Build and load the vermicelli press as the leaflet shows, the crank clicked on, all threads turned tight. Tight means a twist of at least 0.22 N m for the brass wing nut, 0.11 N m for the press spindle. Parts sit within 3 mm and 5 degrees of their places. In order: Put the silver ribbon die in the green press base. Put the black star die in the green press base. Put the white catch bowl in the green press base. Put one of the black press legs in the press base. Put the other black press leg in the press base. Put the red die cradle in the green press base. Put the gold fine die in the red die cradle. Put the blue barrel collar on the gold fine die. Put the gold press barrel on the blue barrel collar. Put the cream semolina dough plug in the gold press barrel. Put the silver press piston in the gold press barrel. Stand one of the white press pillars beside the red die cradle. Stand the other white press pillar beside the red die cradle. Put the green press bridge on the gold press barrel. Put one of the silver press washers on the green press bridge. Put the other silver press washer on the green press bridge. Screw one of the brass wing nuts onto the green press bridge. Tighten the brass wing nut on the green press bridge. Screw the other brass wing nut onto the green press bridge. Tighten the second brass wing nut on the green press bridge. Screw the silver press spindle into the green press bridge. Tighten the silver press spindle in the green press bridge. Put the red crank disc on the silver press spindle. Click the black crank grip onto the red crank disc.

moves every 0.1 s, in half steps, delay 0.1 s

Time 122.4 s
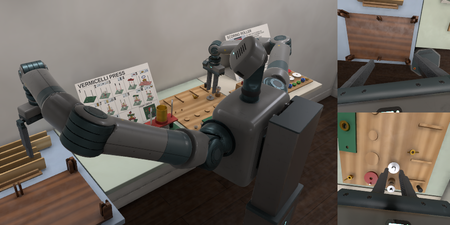C535 R566756684500600500439500579034e642670649 L404690470500600500563500577128e457622403

hold
hold
R500498497
R498498496
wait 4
R501506499
R503518500
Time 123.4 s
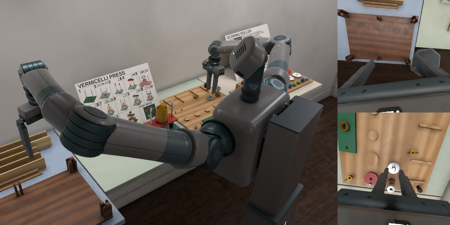C535 R566756684500600500439500579034e642670649 L404690470500600500563500577128e457622403

R503530500
R503536500
R501534499
R501526499
R501514499
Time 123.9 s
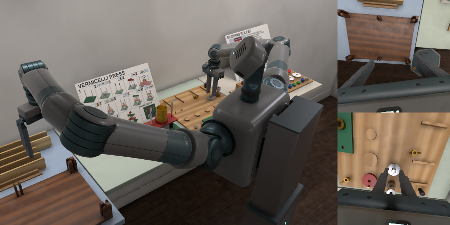C535 R566762684500600500439500579034e641672650 L404690470500600500563500577128e457622403

R501506499
hold
R501500499500500500476
hold
hold
